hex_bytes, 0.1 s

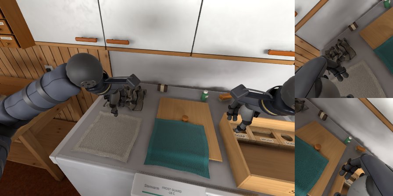R 292 324 304, 0 100 1, 17 -1 99, 36, tips 15 21 124, 24 72 125, 6 72 125, -10 40 66, -21 39 60. L -101 323 370, -1 100 0, -17 0 -99, 36, tips 15 -21 124, 24 -72 125, 6 -73 125, -10 -40 66, -21 -39 60. Base. Head 9 37. Camera 554, 1 60 80, 100 -1 0

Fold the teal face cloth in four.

80D80D8048008008009F48008008008008008008008008008008008008008008007EE7F27FE8008008009F48008008008008008008008008008008008008008008008068007D7800800
